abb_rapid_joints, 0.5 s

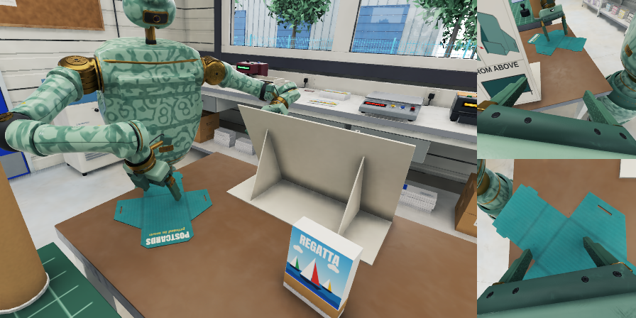R joints 78 38 -73 95 -116 103 -103, 473 -121 29, -24 35 -91, 83 56 -1, 100. L joints 2 70 9 121 141 -77 123, 406 265 127, 19 -82 -54, -95 -2 -31, 110. Torso joints 273. Base. Camera 1103 -283 429, -75 50 -43, 54 84 3
T_ROB_R: MoveAbsJ [77.7,37.6,-73.3,94.8,-116.0,103.4,-102.5], vmax, fine, tool0;
T_ROB_R: g_MoveTo 100.1;
T_ROB_L: MoveAbsJ [2.1,69.6,9.4,120.9,140.6,-76.7,122.9], vmax, fine, tool0;
T_ROB_L: g_MoveTo 110.0;
Set_torso [272.9];
Set_base [0.0,0.0,0.0];

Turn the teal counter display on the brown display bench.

T_ROB_R: MoveAbsJ [76.3,36.8,-73.4,92.6,-116.8,101.3,-101.5], vmax, fine, tool0;
T_ROB_L: MoveAbsJ [2.3,69.6,9.1,120.7,140.6,-76.7,122.8], vmax, fine, tool0;
Set_base [0.1,-0.1,0.0];
